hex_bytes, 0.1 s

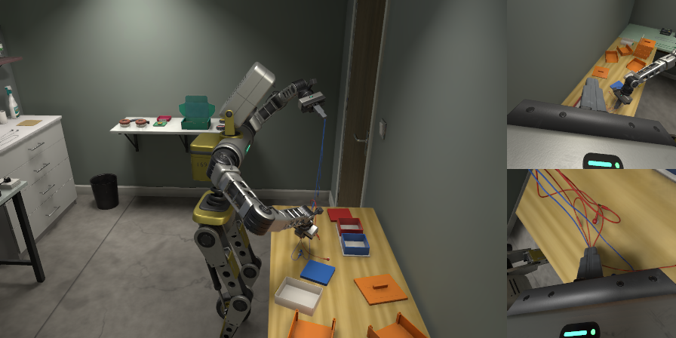R 211 950 1399, 8 82 57, 77 31 -55, 0. L 297 477 1586, 44 44 -78, -90 23 -37, 0. Base. Camera 1801, 0 41 91, 100 1 0

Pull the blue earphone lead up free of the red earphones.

800800800800800800FFA800800800800800800FF0800800800
